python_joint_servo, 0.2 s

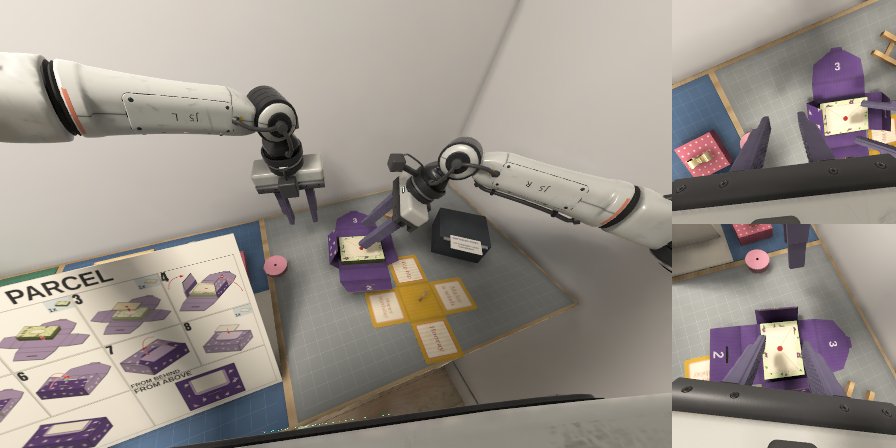R joints 71 51 -76 102 -88 63 -27, 492 -121 938, 13 51 -85, 96 -27 -1, 58. L joints 107 14 -114 83 -75 66 63, 529 31 972, 14 -8 -99, -3 -100 7, 45. Torso joints 398. Base. Camera 148 -8 1365, 66 -7 -75, -11 -99 0
right.servo_j([1.231, 0.886, -1.330, 1.789, -1.531, 1.097, -0.474])
right.gripper.move(0.058)
left.servo_j([1.876, 0.246, -1.990, 1.450, -1.315, 1.153, 1.096])
left.gripper.move(0.045)
torso.move(0.398)
base.move(0.000, 0.000, 0.000)

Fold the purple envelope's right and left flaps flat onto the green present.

right.servo_j([1.216, 0.975, -1.331, 1.935, -1.680, 1.012, -0.115])
right.gripper.move(0.036)
left.servo_j([1.860, 0.202, -1.990, 1.384, -1.323, 1.154, 1.082])
left.gripper.move(0.057)
